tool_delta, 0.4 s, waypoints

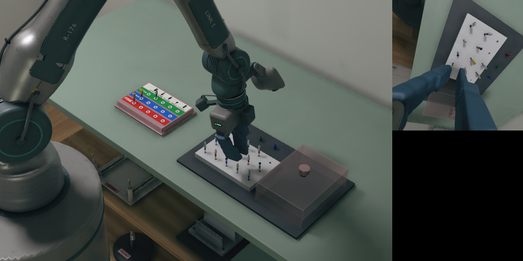R 109 995 1114, 17 99 1, 57 -10 82, 15. Camera 1081, 1 64 77, 100 -1 0

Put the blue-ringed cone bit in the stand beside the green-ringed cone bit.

R465490513501496515500
